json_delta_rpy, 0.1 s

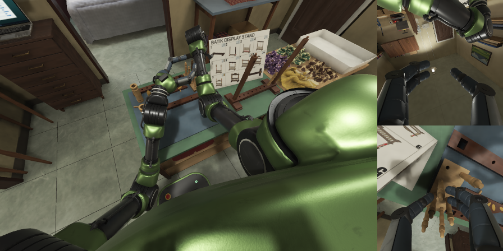R 716 -407 125, 0 -1 -100, -50 86 -1, 23, tips 0 -21 146, 12 19 147, -12 21 147. L 492 -221 362, 24 -94 23, 91 30 27, 39, tips 0 29 145, 12 -28 146, -12 -27 146. Base. Head -26 61. Camera 93 -30 673, 43 -21 -88, -43 -90 0

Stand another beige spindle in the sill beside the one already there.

{"right": {"position": {"x": 0.1, "y": 0.0, "z": -0.5}, "grip": 0.10, "thumb": {"thumb_x": 0.0, "thumb_y": 1.7, "thumb_z": 0.0}, "index": {"index_x": 0.0, "index_y": -1.7, "index_z": 0.0}, "middle": {"middle_x": 0.0, "middle_y": -1.4, "middle_z": 0.0}}, "left": {"grip": 0.32}}
